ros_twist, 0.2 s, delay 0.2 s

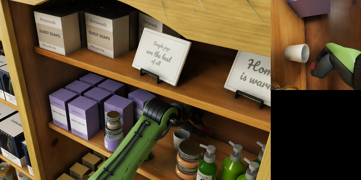R 811 -386 68, 40 -64 -65, 88 47 8, 12, tips 15 27 124, 15 64 125, 6 45 64, -10 42 56. Camera 97 -580 617, 74 45 -50, 52 -85 0

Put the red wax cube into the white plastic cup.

twist: {linear: {x: -0.081, y: 0.128, z: 0.007}, angular: {x: 0.05, y: 0.04, z: 0.14}}
gripper: {position: 0.000}
thumb: {thumb_x: 0.000, thumb_y: 0.000, thumb_z: 0.000}
index: {index_x: 0.000, index_y: 0.000, index_z: 0.000}
middle: {middle_x: 0.000, middle_y: 0.000, middle_z: 0.000}
ring: {ring_x: 0.000, ring_y: 0.000, ring_z: 0.000}
